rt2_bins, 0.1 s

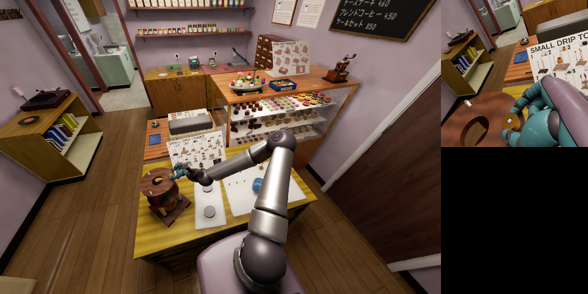R 542 240 319, 13 84 -53, 99 -16 0, 10, tips 14 29 123, 16 64 125, 6 45 62, -10 43 56, -22 42 51. Base. Camera 21 129 979, 68 -22 -70, -30 -95 0

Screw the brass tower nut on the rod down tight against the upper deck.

0 128 129 128 128 128 122 255 128 128 128 128 128 128 128 128 128 128 128 128 128 128 128 128 128 128
